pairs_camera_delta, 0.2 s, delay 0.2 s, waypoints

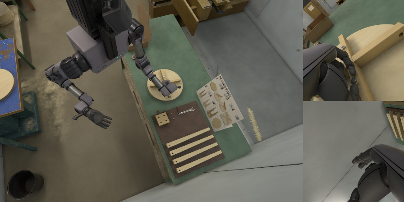R -310 115 1062, 53 -6 -84, 65 67 36, 96, tips 15 -12 123, 26 105 124, 5 106 125, -16 106 122, -40 102 103. L 147 -128 1682, -5 40 92, 25 89 -38, 7, tips 15 -30 108, 22 -62 109, 5 -43 74, -11 -40 66, -27 -38 59. Base. Camera 2409, 5 -40 -92

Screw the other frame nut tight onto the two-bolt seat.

R: position x=+0 y=+0 z=-1 thumb thumb_x=+0 thumb_y=+0 thumb_z=+0 ring ring_x=+0 ring_y=+0 ring_z=+0 | L: position x=+0 y=+0 z=+1 rotation rx=-0.1 ry=+1.1 rz=+2.9 grip=-6 thumb thumb_x=+0 thumb_y=-5 thumb_z=+0 index index_x=-1 index_y=+5 index_z=+0 middle middle_x=+0 middle_y=+0 middle_z=+0 ring ring_x=+0 ring_y=+0 ring_z=+0 little little_x=+0 little_y=+0 little_z=-1 | base forward=+0 left=+0 turn_left=+0.0
